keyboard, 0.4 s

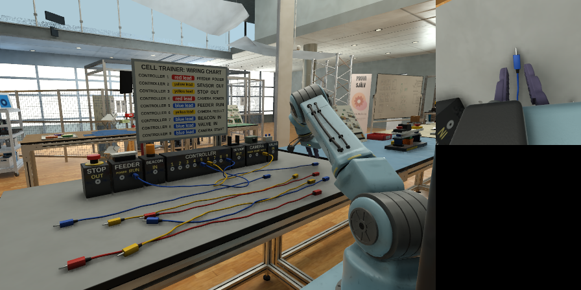R 433 240 1124, 38 90 23, 51 1 -86, 25. Base. Camera 293, 0 17 99, 100 1 0

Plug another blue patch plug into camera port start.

> d4 f3 w1
